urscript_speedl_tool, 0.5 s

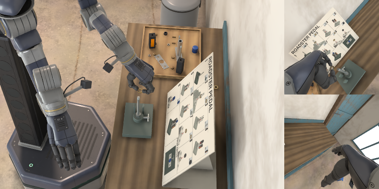R -196 1212 737, 0 100 0, 35 0 -94, 96, tips 15 -12 123, 21 106 124, 4 106 125, -13 107 122, -28 104 102. L 10 1342 1059, -2 100 -3, -92 -1 40, 6, tips 17 -31 107, 18 -60 109, 6 -45 62, -10 -43 56, -22 -42 50. Base. Camera 1524, 1 79 61, 100 -1 0

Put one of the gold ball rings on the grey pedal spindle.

speedl(in_tool([0.000, 0.000, 0.000, 0.00, 0.00, 0.00]), a=5) # right
rq_move(0) # right
set_thumb([0.000, 0.000, 0.000]) # right
set_index([0.000, 0.000, 0.000]) # right
set_middle([0.000, 0.000, 0.000]) # right
set_ring([0.000, 0.000, 0.000]) # right
set_little([0.000, 0.000, 0.000]) # right
speedl(in_tool([0.013, 0.001, 0.034, 0.00, 0.00, 0.00]), a=5) # left
rq_move(255) # left
set_thumb([0.000, 0.008, 0.002]) # left
set_index([-0.002, -0.006, 0.004]) # left
set_middle([0.000, 0.000, 0.002]) # left
set_ring([0.000, 0.000, 0.002]) # left
set_little([-0.001, 0.002, 0.002]) # left
set_base([0.000, 0.000, 0.000])
